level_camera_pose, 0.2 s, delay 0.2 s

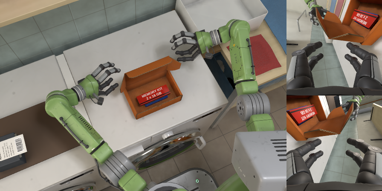R 136 1086 631, -93 34 -16, -36 -92 12, 64, tips 18 -40 141, 18 40 140, -18 40 140, -18 -39 140. L -113 1083 515, 73 34 60, -14 93 -35, 62, tips 18 39 146, 18 -39 147, -18 -40 147, -18 39 146. Base. Camera 1274, 0 93 37, 100 0 0
R534771408407534484464408512064t500500500i500500500m500500500r500500500 L472771379573534560486593465062t500500500i500500500m500500500r500500500 B500500500

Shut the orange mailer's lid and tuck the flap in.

R532772405407534485464408513064 L474771378573534559486593465063
